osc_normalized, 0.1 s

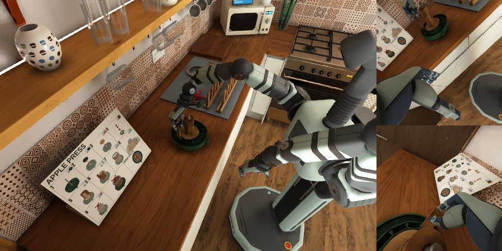R 606 -242 134, -9 30 -95, 89 45 6, 2, tips 13 30 105, 13 50 106, 5 38 52, -8 36 47. L 304 54 161, -40 5 -92, -80 47 37, 81, tips 13 10 103, 18 -89 104, 3 -89 105, -11 -90 102. Base. Camera 609 457 941, -5 -66 -75, -100 9 -1

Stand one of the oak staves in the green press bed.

[-0.001, -0.002, 0.005, 0.000, 0.000, 0.000, 0.93, 0.000, -0.007, 0.002, 0.000, 0.007, 0.002, 0.000, 0.000, 0.000, 0.000, 0.000, 0.000, 0.000, 0.000, 0.000, 0.000, 0.000, 0.000, -1.00, 0.000, 0.000, 0.000, 0.000, 0.000, 0.000, 0.000, 0.000, 0.000, 0.000, 0.000, 0.000, 0.000, 0.000, 0.000]
